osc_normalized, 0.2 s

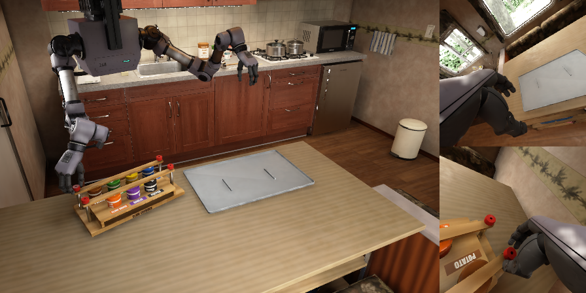R 540 -401 966, -1 -2 -100, 51 -86 1, 32, tips 15 23 124, 23 70 125, 5 70 125, -12 42 60, -27 39 54. L 539 459 1214, 0 0 -100, -100 -1 0, 66, tips 15 -6 125, 24 -88 125, 5 -87 126, -11 -40 66, -27 -38 59. Base. Camera 1632 -601 1673, -68 56 -48, 63 78 1

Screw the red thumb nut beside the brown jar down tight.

[-0.002, -0.002, 0.001, -0.006, 0.005, 0.627, 0.33, -0.002, 0.008, 0.001, 0.000, 0.000, 0.000, 0.000, 0.002, 0.006, 0.001, -0.007, 0.027, 0.001, -0.004, 0.009, 0.000, 0.000, 0.000, 0.000, 0.000, 0.000, -0.38, 0.000, 0.000, 0.000, 0.000, 0.000, 0.000, 0.000, 0.000, 0.000, 0.000, 0.000, 0.000, 0.000, 0.000, 0.000, 0.000, 0.000, 0.000]
